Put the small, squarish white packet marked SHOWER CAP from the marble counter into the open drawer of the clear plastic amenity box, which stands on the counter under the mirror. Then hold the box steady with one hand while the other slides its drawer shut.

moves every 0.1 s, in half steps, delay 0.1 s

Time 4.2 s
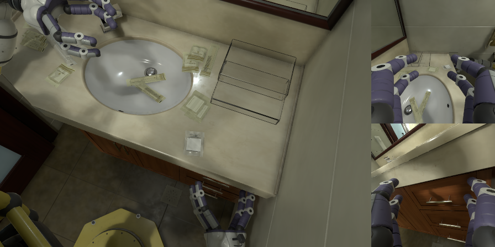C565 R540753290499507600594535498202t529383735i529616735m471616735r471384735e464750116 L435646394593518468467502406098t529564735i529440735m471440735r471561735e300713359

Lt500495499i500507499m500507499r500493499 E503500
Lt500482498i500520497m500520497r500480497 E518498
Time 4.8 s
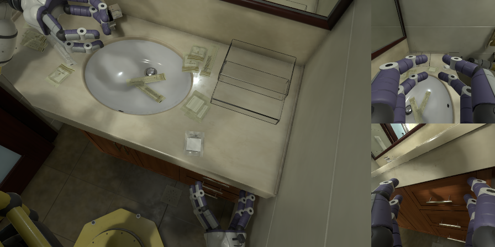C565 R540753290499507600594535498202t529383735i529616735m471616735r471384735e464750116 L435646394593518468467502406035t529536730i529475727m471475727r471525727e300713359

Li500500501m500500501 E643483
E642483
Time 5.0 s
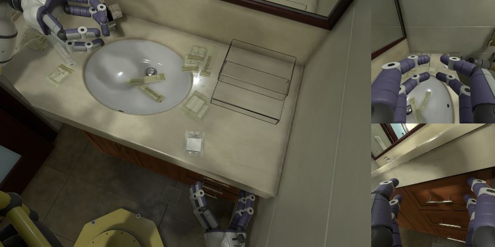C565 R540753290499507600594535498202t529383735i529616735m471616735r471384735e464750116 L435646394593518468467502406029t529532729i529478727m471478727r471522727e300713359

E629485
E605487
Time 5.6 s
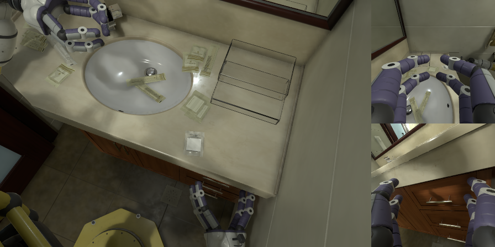C565 R540753290499507600594535498202t529383735i529616735m471616735r471384735e464750117 L435646394593518468467502406030t529533729i529477727m471477727r471522727e300713359

hold
hold
hold
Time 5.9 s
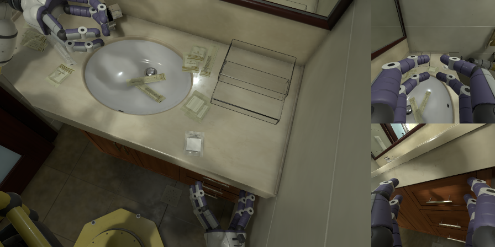C565 R540753290499507600594535498202t529383735i529616735m471616735r471384735e464750117 L435646394593518468467502406030t529533729i529477727m471477727r471522727e300713359

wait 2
Lt500516505i500475507m500475507r500526508
Lt500527505i500463507m500463507r500538508
hold
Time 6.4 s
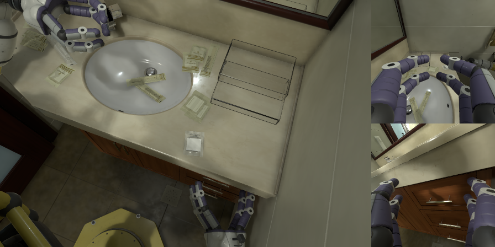C565 R540753290499507600594535498202t529383735i529616735m471616735r471384735e464750116 L435646394593518468467502406036t529535730i529473729m471473729r471526729e300713359

Lr500518501
hold
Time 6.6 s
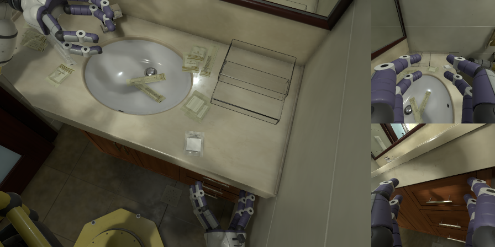C565 R540753290499507600594535498202t529383735i529616735m471616735r471384735e464750116 L435646394593518468467502406084t529556734i529446734m471446734r471554735e300713359

hold
E490502
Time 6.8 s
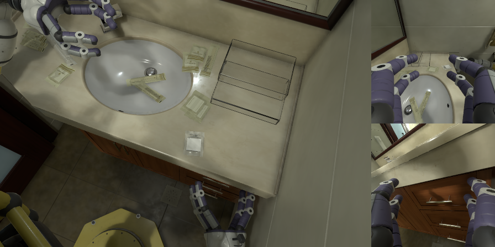C565 R540753290499507600594535498202t529383735i529616735m471616735r471384735e464750116 L435646394593518468467502406093t529559734i529441734m471441734r471559735e300713359

E466504
E433508
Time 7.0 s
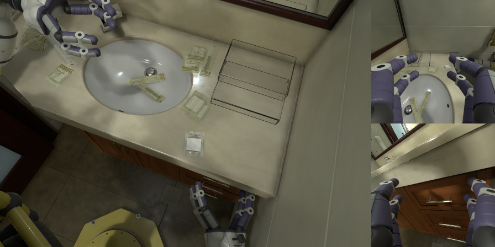C565 R540753290499507600594535498202t529383735i529616735m471616735r471384735e464750116 L435646394593518468467502406093t529559734i529441734m471441734r471560735e300713359

E401512
E376515
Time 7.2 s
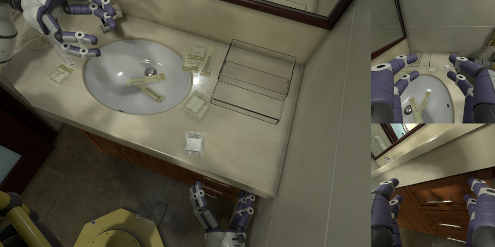C565 R540753290499507600594535498202t529383735i529616735m471616735r471384735e464750116 L435646394593518468467502406093t529559734i529441734m471441734r471560735e300713359

E360517
E358517
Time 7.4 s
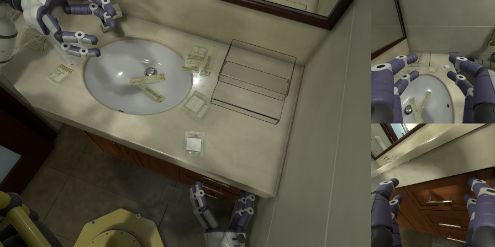C565 R540753290499507600594535498202t529383735i529616735m471616735r471384735e464750116 L435646394593518468467502406093t529559734i529441734m471441734r471560735e300713359

E369515
E392513
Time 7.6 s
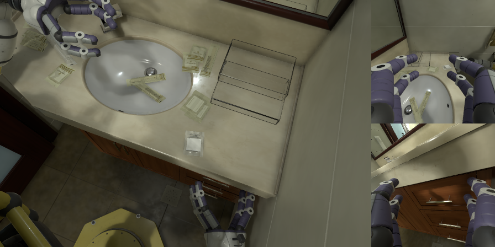C565 R540753290499507600594535498202t529383735i529616735m471616735r471384735e464750116 L435646394593518468467502406093t529559734i529441734m471441734r471560735e300713359

E424509
hold
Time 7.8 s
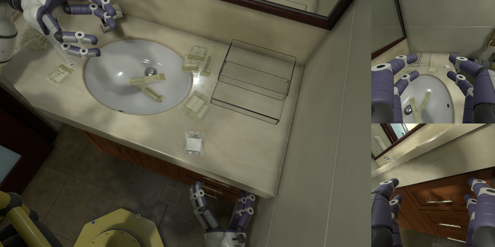C565 R540753290499507600594535498202t529383735i529616735m471616735r471384735e464750116 L435646394593518468467502406093t529559734i529441734m471441734r471560735e300713359

hold
hold
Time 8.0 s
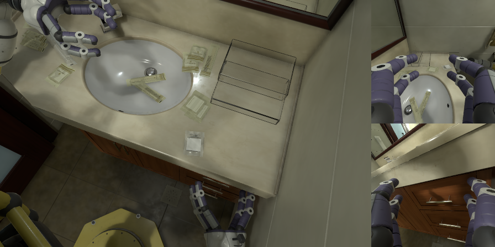C565 R540753290499507600594535498202t529383735i529616735m471616735r471384735e464750116 L435646394593518468467502406093t529559734i529441734m471441734r471560735e300713359

hold
hold
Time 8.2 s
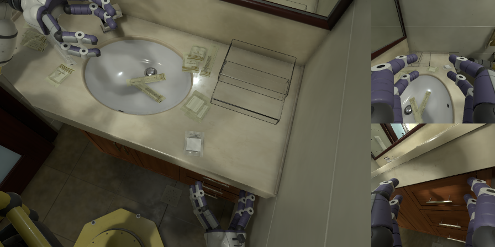C565 R540753290499507600594535498202t529383735i529616735m471616735r471384735e464750116 L435646394593518468467502406093t529559734i529441734m471441734r471560735e300713359

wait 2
L516490506502502504500t500498500i500503500m500503500r500497500
L534478512504506511500t500491499i500513498m500513498r500487498
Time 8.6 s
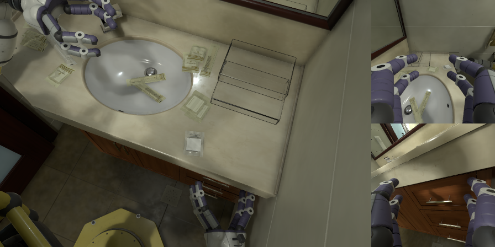C565 R540753290499507600594535498202t529383735i529616735m471616735r471384735e464750116 L435646394593518468467502406093t529559734i529441734m471441734r471560735e300713359

L550470515506506515500t500496500i500506500m500506500r500494500
R500500500 L556464510506506518500t500488499i500516498m500516498r500484498e518408579
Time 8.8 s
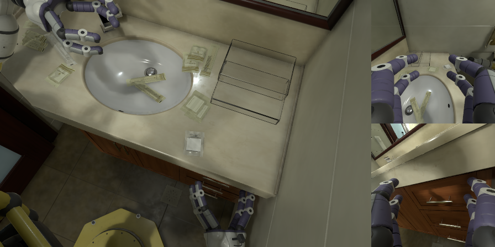C565 R540753290500507600594535498202t529383735i529616735m471616735r471384735e464750117 L439644395591522466465501406087t529557734i529444734m471444734r471556734e302708365

L558462501506502518500t500504501i500494501m500494501r500506501e509400574
L555464496506498518500e510408560
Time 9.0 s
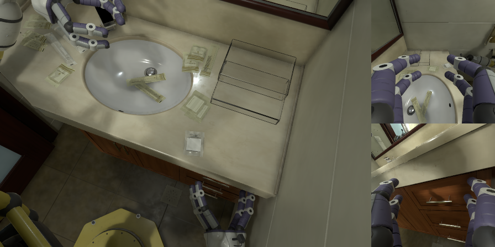C565 R540753290500507600594535498202t529383735i529616735m471616735r471384735e463750117 L445641396589529463462501408077t529553734i529450734m471450734r471551734e305698374

L557464485504494517500r500510501
R501500498 L560462477502492517500
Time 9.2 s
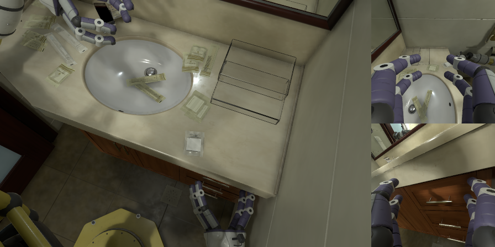C565 R540753290500507600594535498202t529383735i529616735m471616735r471384735e463750117 L451637396586536464461500408082t529555734i529447734m471447734r471553734e306688381

L562462468500490518500
L565460455500486518500
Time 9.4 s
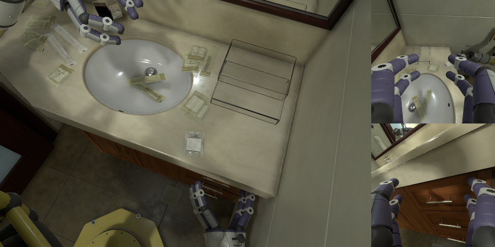C565 R540753290500507600594535498202t529383735i529616735m471616735r471384735e463750117 L457634394584543466463497407088t529557735i529444734m471444734r471556734e311681386

L568458442499482517500
L566460432497480516500
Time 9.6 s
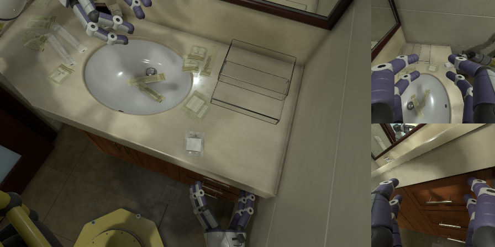C565 R540753290500507600594535498202t529383735i529616735m471616735r471384735e463750117 L464630389581549469468494406088t529557735i529443734m471443734r471557734e318673391

L560462427494478516500
L557466425494476513500
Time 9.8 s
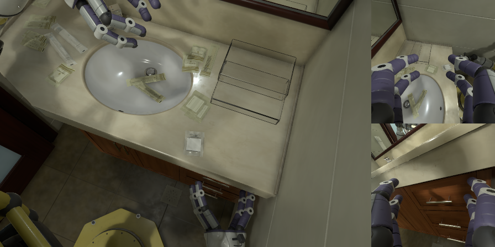C565 R540753290500507600594535498202t529383735i529616735m471616735r471384735e463750117 L472626383580555475476491403088t529557735i529443734m471443734r471557734e326667395

L555468421493476512500
L552478418493476512500e588454516
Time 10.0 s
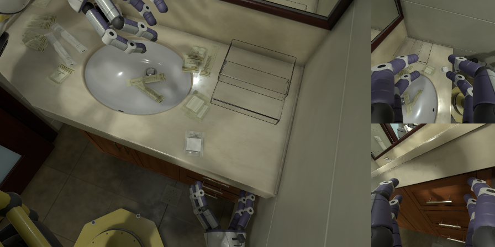C565 R540753290500507600594535498202t529383735i529616735m471616735r471384735e463750117 L478622375578560481486487402088t529557735i529443734m471443734r471557734e334660398

L554484415494476511500e595454511
L558496413494478511500e600458504
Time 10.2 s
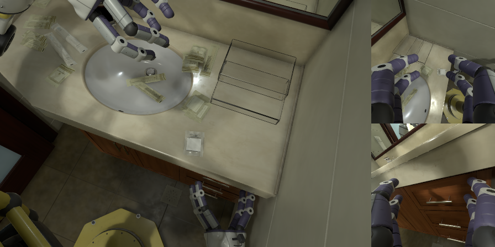C565 R540753290500507600594535498202t529383735i529616735m471616735r471384735e463750117 L483620367576564487497484401088t529557735i529443734m471443734r471557734e343654400

L557508412495480509500
L555530418498486509500
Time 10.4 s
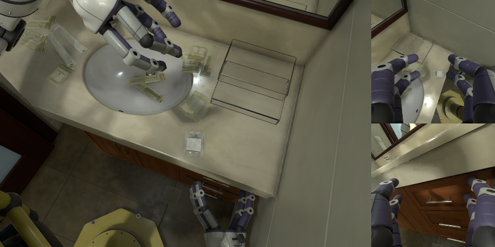C565 R540753290500507600594535498202t529383735i529616735m471616735r471384735e464750117 L490620358574567493507482402088t529557735i529443734m471443734r471557734e355649400

L548546426501490506500
L541566435503496503500
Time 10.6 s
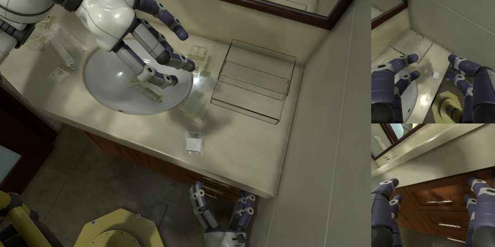C565 R540753290500507600594535498202t529383735i529616735m471616735r471384735e464750117 L496623349572570498515482403088t529557735i529443734m471443734r471557734e365645400

L532580446504502501500
L523590459507506498500
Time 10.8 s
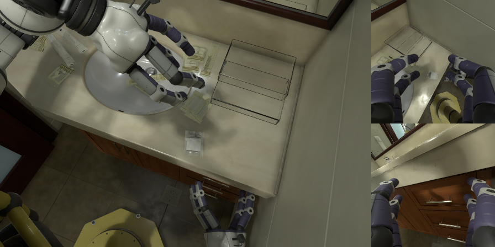C565 R541753290500507600594535498202t529383735i529616735m471616735r471384735e464750117 L501630341570571501518484403088t529557735i529443734m471443734r471557734e372646398

L517598470508510496500
L513602475508512496500
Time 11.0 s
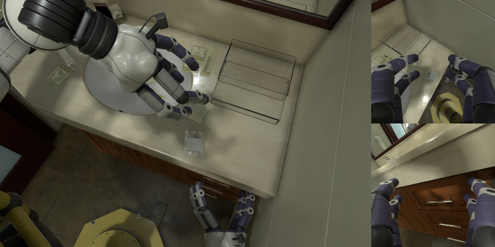C565 R540753290499507600594535498202t529383735i529616735m471616735r471384735e464750117 L504639337570571503518486403088t529557735i529443734m471443734r471557734e374650397

L509602479508512496500e472576487
L511600480508512496500
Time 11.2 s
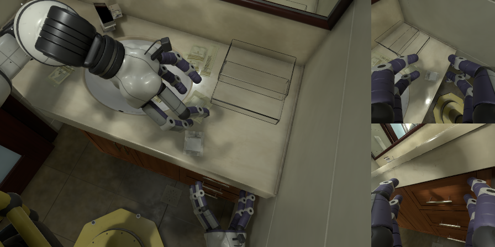C565 R540753290499507600594535498202t529383735i529616735m471616735r471384735e464750116 L505650334571570503514490401088t529557735i529443734m471443734r471557734e372657396

L511598483505510497500
L511596486505508497500
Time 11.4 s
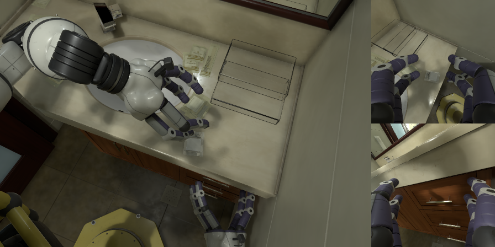C565 R540753289499507600594535498202t529383735i529616735m471616735r471384735e464750116 L507661332572569502510493401088t529557735i529443734m471443734r471557734e369665395

L513592487507508498500
L513586490504506498500
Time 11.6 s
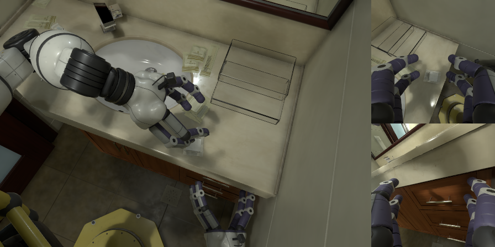C565 R540753290499507600594535498202t529383735i529616735m471616735r471384735e464750116 L508671330573568502507495400088t529557735i529443734m471443734r471557734e367672393

L514580493504506498500
L512576495
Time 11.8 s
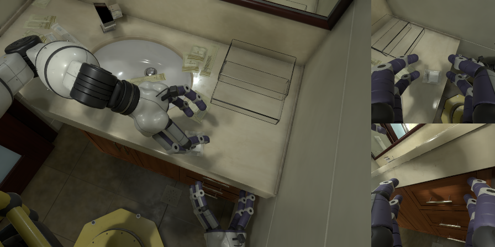C565 R540753290499507600594535498202t529383735i529616735m471616735r471384735e464750116 L510681329573568502505497400088t529557735i529443734m471443734r471557734e365677391

L511566496501502498500
L510560498501502498500
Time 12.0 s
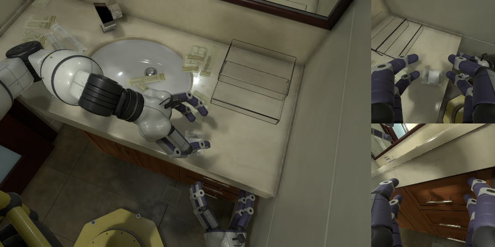C565 R540753290499507600594535498202t529383735i529616735m471616735r471384735e464750116 L512689328574568502503499400088t529557735i529443734m471443734r471557734e363681390

L508554499
L510546500
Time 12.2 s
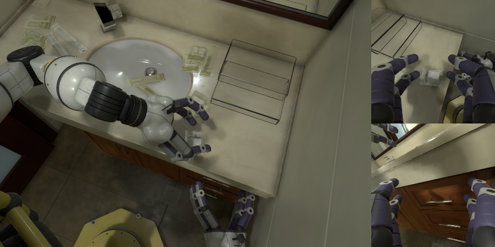C565 R540753290499507600594535498202t529383735i529616735m471616735r471384735e464750116 L513695328574567502503499400088t529557735i529443734m471443734r471557734e362685388

L507536501500502500500
L504522501
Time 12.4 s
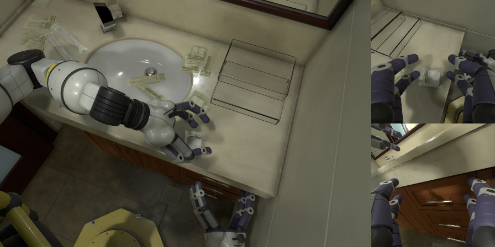C565 R540753290499507600594535498202t529383735i529616735m471616735r471384735e464750116 L514701327574567501502500400088t529557735i529443734m471443734r471557734e361688387

hold
hold
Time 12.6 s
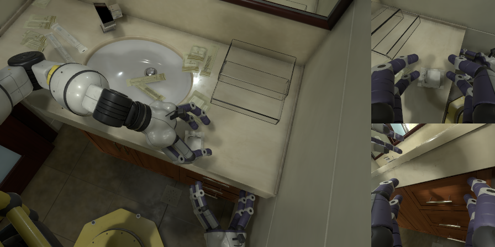C565 R540753290499507600594535498202t529383735i529616735m471616735r471384735e464750116 L515703327574567501502500400088t529557735i529443734m471443734r471557734e360689386

hold
hold
L502504501
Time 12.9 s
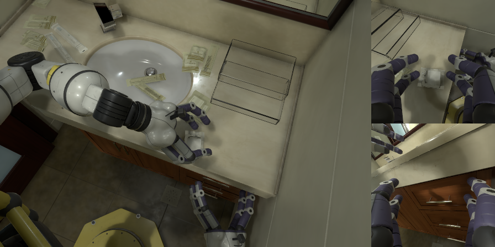C565 R540753290499507600594535498202t529383735i529616735m471616735r471384735e464750117 L515703328574567501502500400088t529557735i529443734m471443734r471557734e360689386

L503508503
L502510504
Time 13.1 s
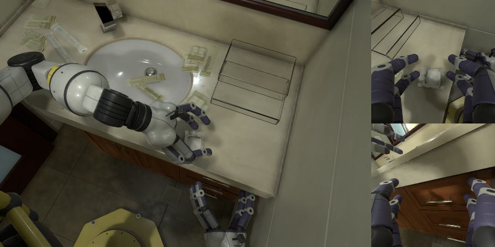C565 R540753290499507600594535498202t529383735i529616735m471616735r471384735e464750117 L515704328574567501502500400088t529557735i529443734m471443734r471557734e360689386

L502508504
L502508504
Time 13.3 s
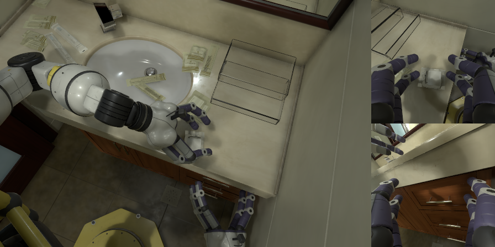C565 R540753290499507600594535498202t529383735i529616735m471616735r471384735e464750117 L515705328574567501502500400088t529557735i529443734m471443734r471557734e359690386

L502508501
L500508500
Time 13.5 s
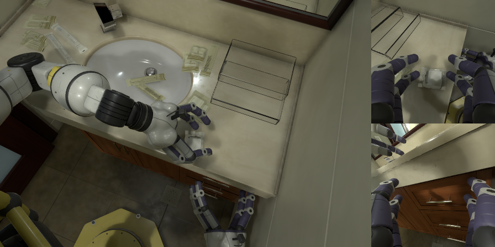C565 R540753290499507600594535498202t529383735i529616735m471616735r471384735e464750117 L516706329574567501502500400088t529557735i529443734m471443734r471557734e359690386

L500508500
L500508500
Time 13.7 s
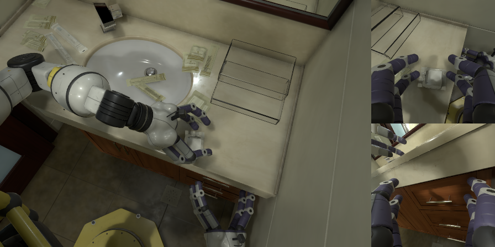C565 R540753290499507600594535498202t529383735i529616735m471616735r471384735e464750117 L516707328574567501502500400088t529557735i529443734m471443734r471557734e359690386

L500506500
L500506500
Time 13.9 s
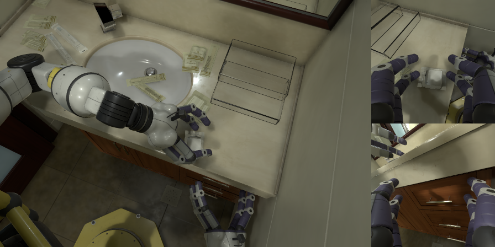C565 R540753290499507600594535498202t529383735i529616735m471616735r471384735e464750117 L516708328574567501502500400088t529557735i529443734m471443734r471557734e358691385

L500506500
L500508500
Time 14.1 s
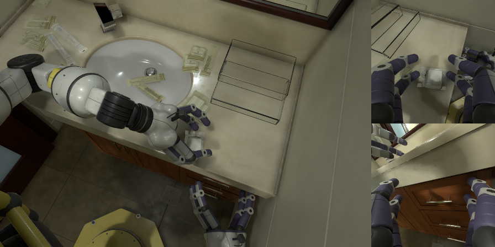C565 R540753290499507600594535498202t529383735i529616735m471616735r471384735e464750117 L516708328574567501502500400088t529557735i529443734m471443734r471557734e358691385

L499508502
L500508500
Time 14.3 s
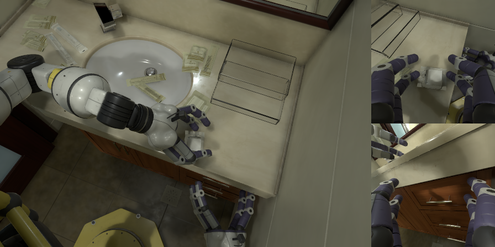C565 R540753290499507600594535498202t529383735i529616735m471616735r471384735e464750117 L516709328574567501502500400088t529557735i529443734m471443734r471557734e358691385

L500506500
L500506500
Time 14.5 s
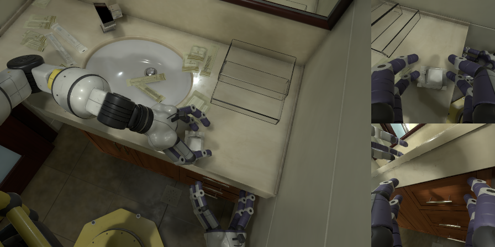C565 R540753290499507600594535498202t529383735i529616735m471616735r471384735e464750117 L516710328574567501502500400088t529557735i529443734m471443734r471557734e357692385

L500508500
L500500500
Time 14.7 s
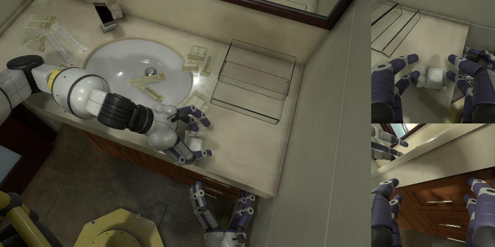C565 R540753290499507600594535498202t529383735i529616735m471616735r471384735e464750117 L516710329574567501502500400088t529557735i529443734m471444734r471557734e357692385

hold
hold
